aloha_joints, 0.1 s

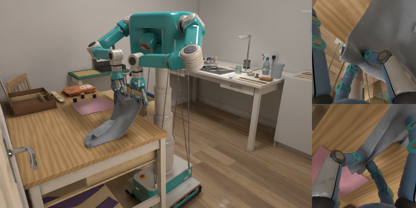R joints 58 21 -73 103 60 -92 95, 338 -32 966, 0 0 -100, 100 -10 0, 7, tips 0 -8 121, 75 0 122, 0 12 121, -76 0 122. L joints 49 48 -67 116 -117 87 68, 359 190 968, 0 -1 -100, 99 -11 0, 2, tips 0 4 123, 83 0 119, 0 -12 123, -75 0 122. Torso joints 610. Base. Camera 1067 1123 1383, -62 -70 -35, -74 67 -2
[0.862, 0.836, -1.162, 2.026, -2.035, 1.518, 1.193, 0.02, 0.000, 0.004, 0.123, 0.083, 0.000, 0.119, 0.000, -0.012, 0.123, -0.075, 0.000, 0.122, 1.008, 0.365, -1.265, 1.799, 1.050, -1.611, 1.654, 0.06, 0.000, -0.008, 0.121, 0.075, 0.000, 0.122, 0.000, 0.012, 0.121, -0.076, 0.000, 0.122, 0.610, 0.000, 0.000, 0.000]

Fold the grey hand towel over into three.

[0.846, 0.827, -1.157, 2.016, -2.049, 1.519, 1.185, 0.00, 0.000, -0.011, 0.113, 0.085, 0.000, 0.117, 0.000, 0.009, 0.110, -0.076, 0.000, 0.122, 0.969, 0.351, -1.240, 1.789, 1.013, -1.635, 1.631, 0.00, 0.000, 0.002, 0.115, 0.076, 0.000, 0.121, 0.000, -0.004, 0.112, -0.076, 0.000, 0.122, 0.634, 0.000, 0.000, 0.000]
